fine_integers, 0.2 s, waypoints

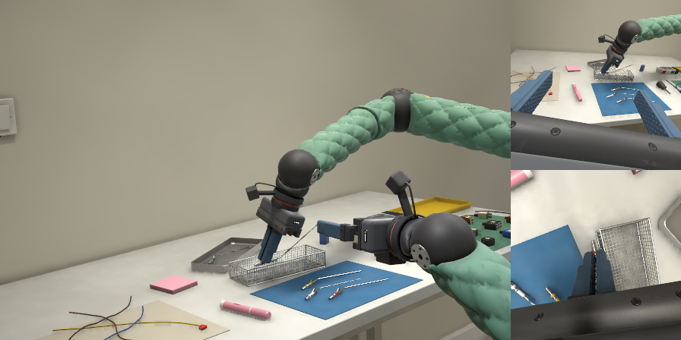R 824 -254 68, 39 -3 -92, 49 -84 23, 4. L 686 155 233, 44 -90 -7, -90 -43 -11, 110. Camera 863 1308 534, -2 -99 -17, -100 3 -5
82359,-25380,6776,28364,8177,5617,383,68581,15477,23305,15677,-11001,15632,11000

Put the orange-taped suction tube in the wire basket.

83312,-26750,7370,26638,9442,6116,0,68620,15441,23291,15679,-11010,15638,11000
